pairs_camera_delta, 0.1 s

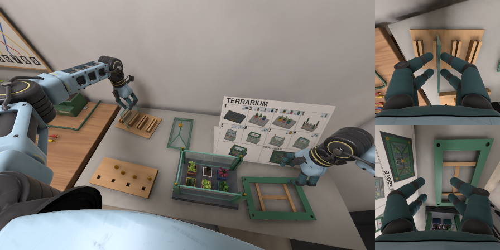R 391 177 510, 0 59 80, -2 80 -59, 46, tips 19 -31 131, 19 31 131, -19 30 131, -19 -30 131. L -307 -105 720, 0 60 80, 93 30 -22, 12, tips 19 13 131, 19 -16 130, -19 -15 131, -19 14 131. Base. Head 15 53. Camera 635, 0 -60 -80

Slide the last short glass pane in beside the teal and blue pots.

R: position x=+0 y=+0 z=+0 grip=-1 thumb thumb_x=+0 thumb_y=+0 thumb_z=+0 index index_x=+0 index_y=+0 index_z=+0 middle middle_x=+0 middle_y=+0 middle_z=+0 ring ring_x=+0 ring_y=+0 ring_z=+0 | L: grip=-7 thumb thumb_x=+0 thumb_y=-4 thumb_z=+0 index index_x=+0 index_y=+4 index_z=+0 middle middle_x=+0 middle_y=+4 middle_z=+0 ring ring_x=+0 ring_y=-4 ring_z=+0 | base forward=+0 left=+0 turn_left=+0.0
